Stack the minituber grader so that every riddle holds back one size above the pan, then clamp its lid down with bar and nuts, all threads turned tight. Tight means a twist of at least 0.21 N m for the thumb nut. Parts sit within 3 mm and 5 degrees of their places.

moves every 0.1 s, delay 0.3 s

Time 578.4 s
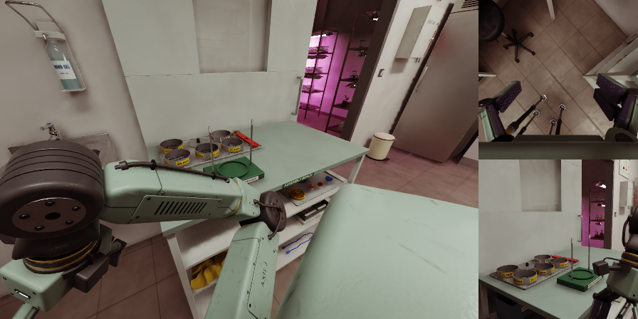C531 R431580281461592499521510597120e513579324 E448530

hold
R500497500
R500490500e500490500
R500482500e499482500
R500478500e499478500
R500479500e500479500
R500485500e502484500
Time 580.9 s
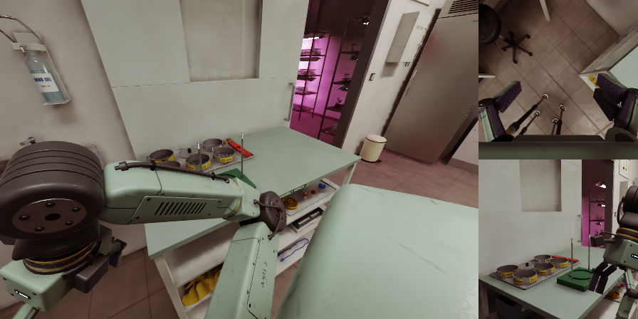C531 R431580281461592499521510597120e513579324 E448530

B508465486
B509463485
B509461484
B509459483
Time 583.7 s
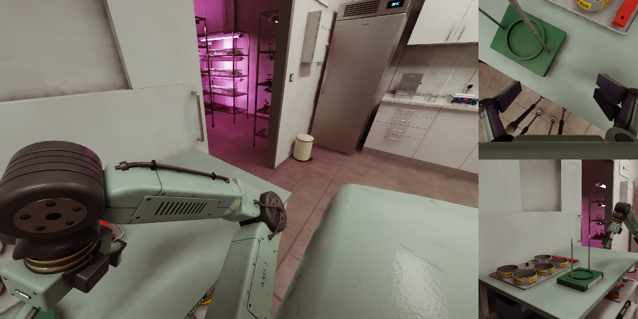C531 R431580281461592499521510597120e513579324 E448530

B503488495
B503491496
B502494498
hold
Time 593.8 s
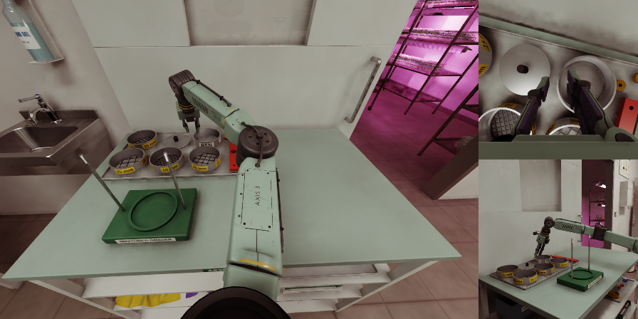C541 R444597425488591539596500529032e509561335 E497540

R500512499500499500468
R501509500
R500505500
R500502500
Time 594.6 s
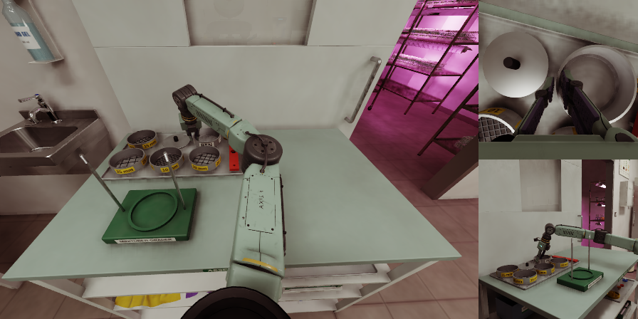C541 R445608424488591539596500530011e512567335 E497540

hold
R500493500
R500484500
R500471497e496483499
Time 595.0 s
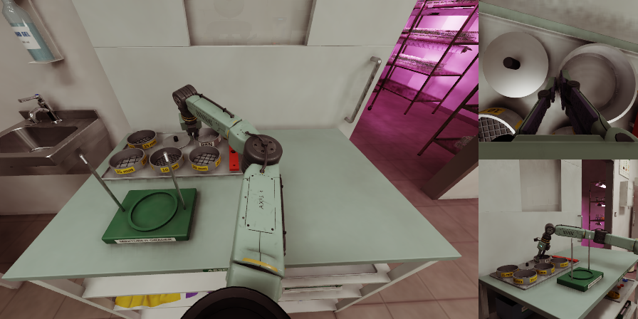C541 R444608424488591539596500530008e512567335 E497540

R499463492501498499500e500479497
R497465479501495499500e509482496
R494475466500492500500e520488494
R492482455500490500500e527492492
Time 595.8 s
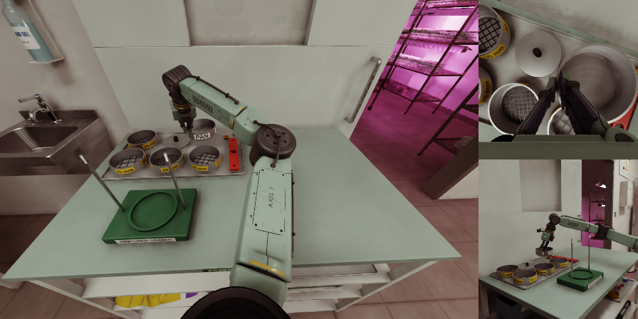C541 R442590410484591538592500540007e519558332 E497540

R490489445499488499500e514494493
R490489444499489500500e513495493
R491488445499490500500e511495494
R491488445500489500500e506495496
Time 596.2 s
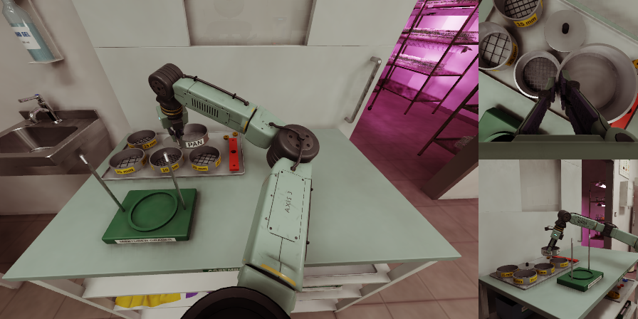C541 R438585387477591534583500555007e529557328 E497540

R491488445500490499500e503494497
R491489446499490500500e501493497
R490490445499490500500e500493498
R491493447499491500500e498493499
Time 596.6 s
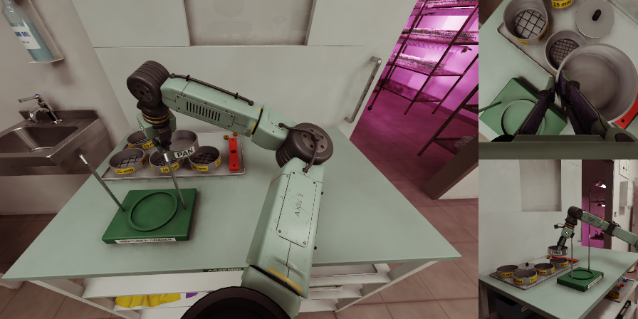C541 R434580363472591531573500568007e534554326 E497540

R492497449500493500500e496494500
R493503452500493500500e495497501
R493509455499493500500e495499502
R494517459499494500500e495502503
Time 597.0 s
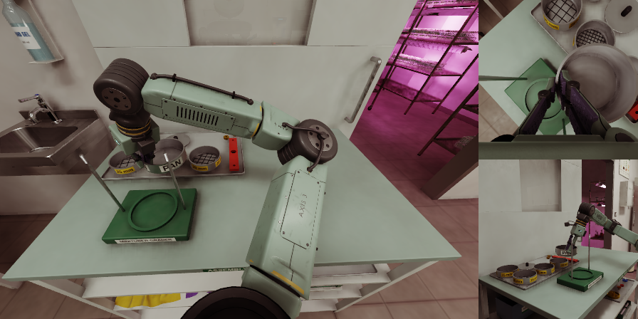C541 R430576340468591526564500577007e534551325 E497540

R496524464500494499500e496505504
R498528473500495500500e498510504
R499528481499496500500e500510503
R499524488500497500500
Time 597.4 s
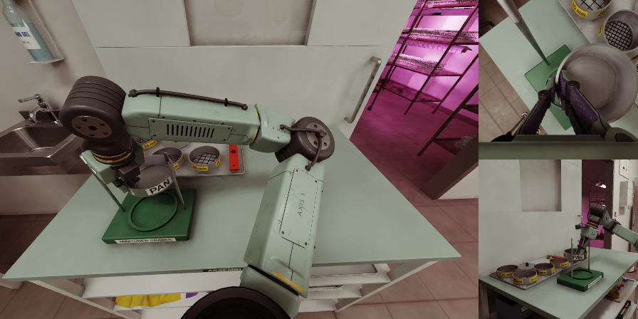C541 R427580321466591523556500583007e532551325 E497540

R500516494
R500509498500499500500
R500504500
R500501500
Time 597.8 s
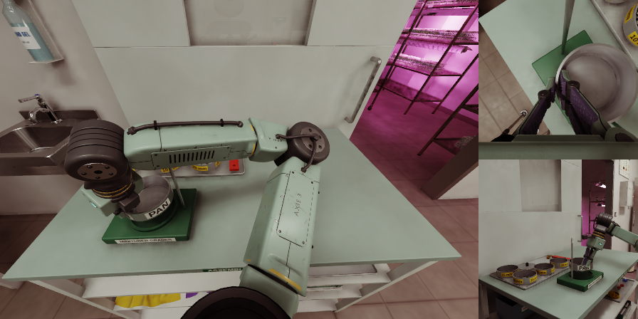C541 R426592312465591521551500586007e532554327 E497540

hold
hold
hold
R501501501
R501502501500500500500
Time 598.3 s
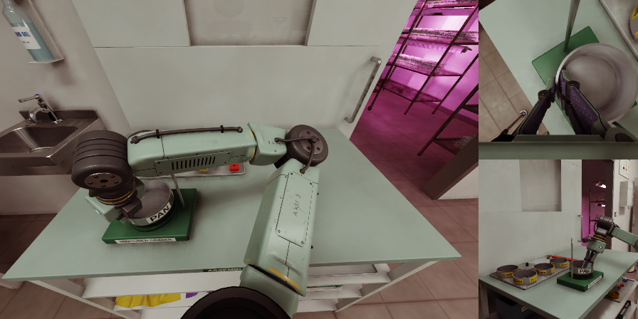C541 R426595311464591520550501587007e532556327 E497540

R501504500499500501500
R501505500
R501506501
R501506501
R500506500500500500500
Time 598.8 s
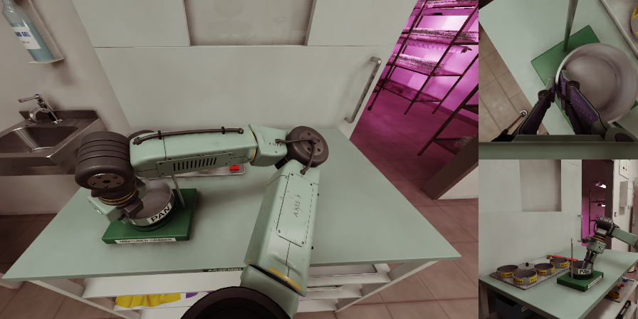C541 R427596311464591519550502587007e533558327 E497540

R500505500
R500504500
R500503500
hold
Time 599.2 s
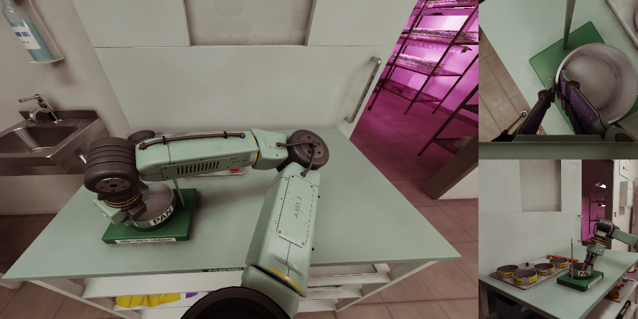C541 R427599312463591519550502587007e534560327 E497540

hold
R500500500500500500513
hold
hold
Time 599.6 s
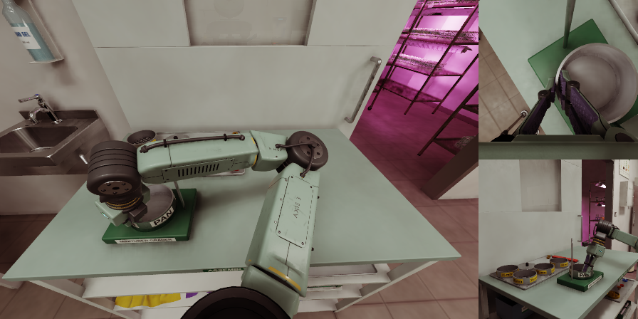C541 R427600312463591519550502587007e534560327 E497540

hold
hold
hold
hold
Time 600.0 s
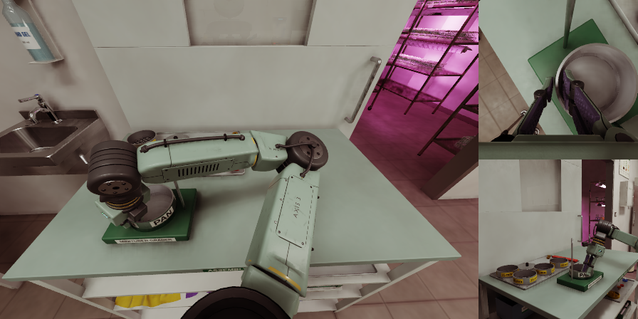C541 R427600312463591518550503587021e534560328 E497540

R500494500
R501485500
R502474503500501500500e500486496
R502467508500502500500e500483495
R503467517500504499500e500485496
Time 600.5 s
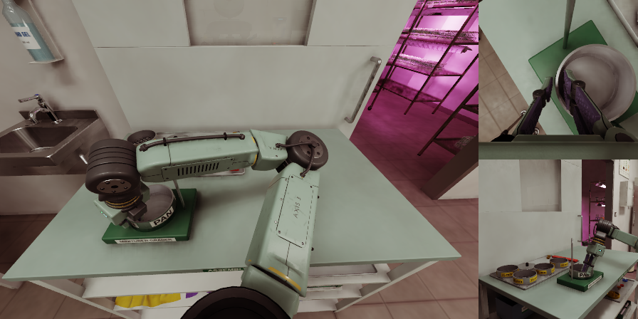C541 R427598312464591519550502587020e534560327 E497540

R503472525499506499500e500489497
R500479533499507499500e498490498
R496486538500507499500e494492500
R491492542500508499500e489495503
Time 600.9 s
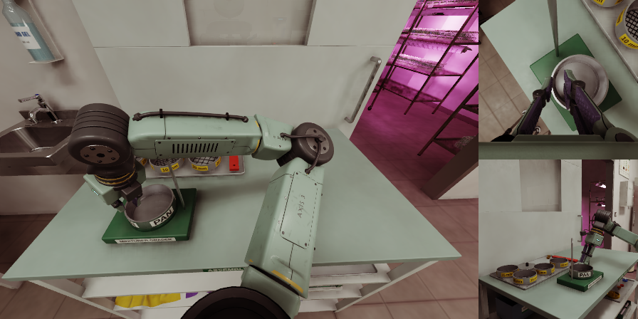C541 R428585317465591520554502584020e534554326 E497540

R488497543500508499512e485497505
R485502546500508499500e482497506
R484506547501509499500e480497506
R484509547501509499500e479500507
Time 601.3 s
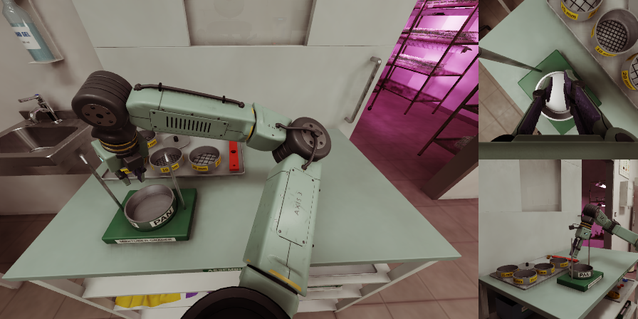C541 R426579333469592522563503578020e531551326 E497540

R483510549501509499500e477501507
R483512549501509500500e476502507
R483513547501509500500
R485513542501508500500
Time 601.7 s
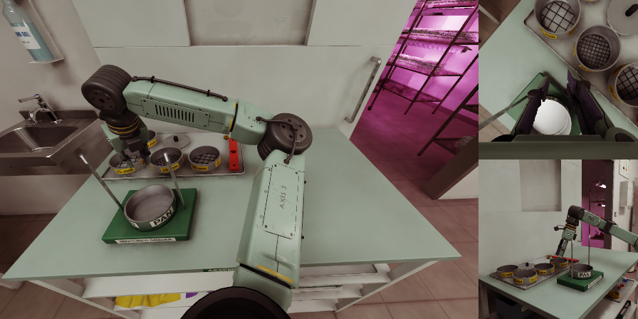C541 R419582354474593525572501569032e523550329 E497540

R488513536502507500500
R491515527502505500500
R494517515501503500500e493504502
R497515507e499504501
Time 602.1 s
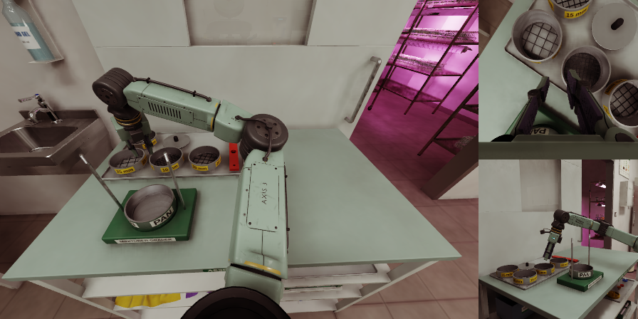C541 R413587373478593528580501560032e512552332 E497540

R499509502
R499505500
hold
hold
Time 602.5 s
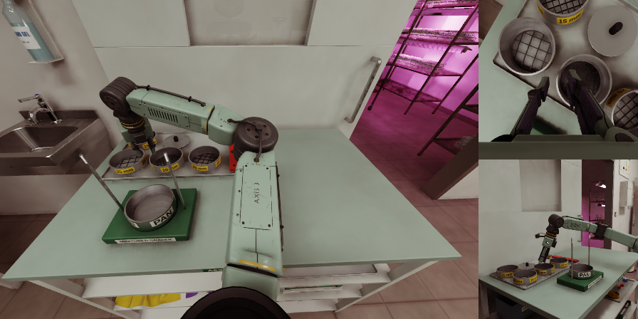C541 R411594379479593530582500557032e507555333 E497540

hold
R500504500
R500508499
R500515499500501500500
R500519499
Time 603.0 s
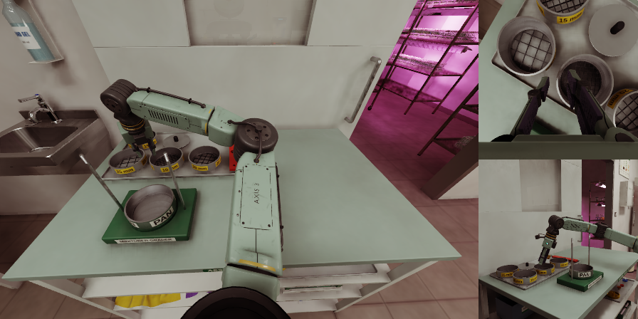C541 R410594379479593530582500557032e508555334 E497540

R500520500
R500518500
R500515500
R500512500500500500468e503503500
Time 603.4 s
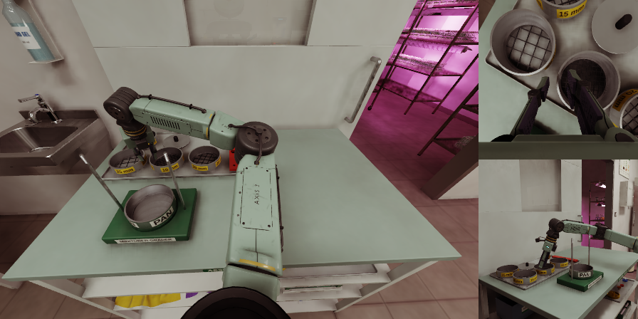C541 R410600379479593531583500556032e508558334 E497540

R500508500
R500505500
hold
hold
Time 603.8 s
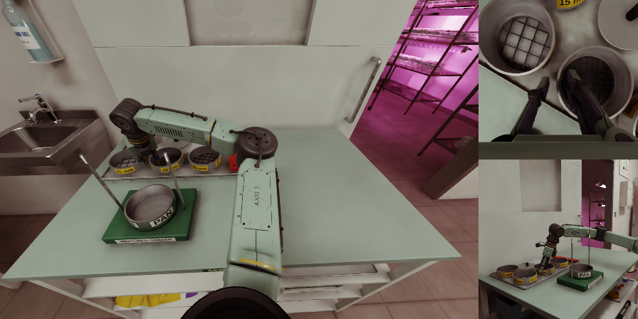C541 R410607379479593531583500556032e509562335 E497540

hold
R500500500
hold
hold
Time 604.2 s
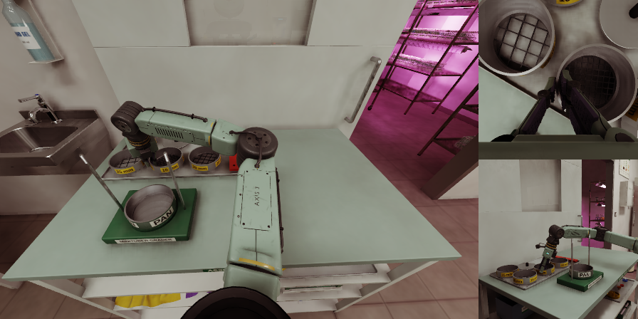C541 R410608379479593531583500556008e509562335 E497540

R501493500
R501484500
R501471497
R502463493501498500500e501481496
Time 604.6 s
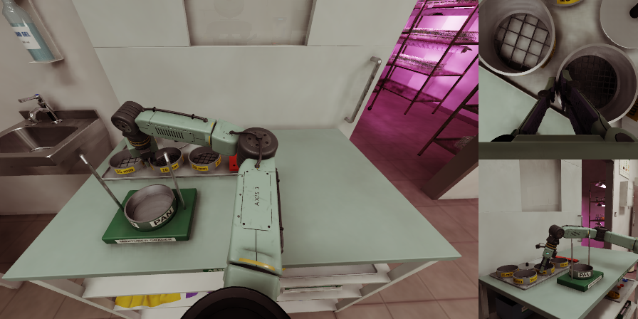C541 R410608379479593530583500556008e509562335 E497540

R506464482501495500500e509480494
R510469471500493500500
R513476461500491499500
R515479454500489499500e524490492
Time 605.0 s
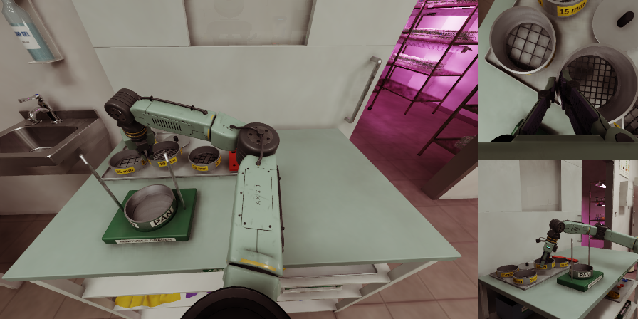C541 R411598377479593531582500557008e509557334 E497540

R517482451499489499500e525493492
R517483450499489500500e523494492
R516484451499489500500e520495492
R515485452500489499500e516495493
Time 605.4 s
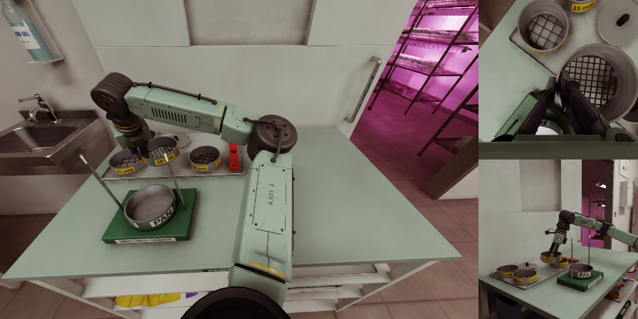C541 R416586362475593528574500567008e518552331 E497540

R513490452500490499500e513497494
R511495452499490499500e510499496
R508502454499490499500e508502498
R506508457499491500500e505503499
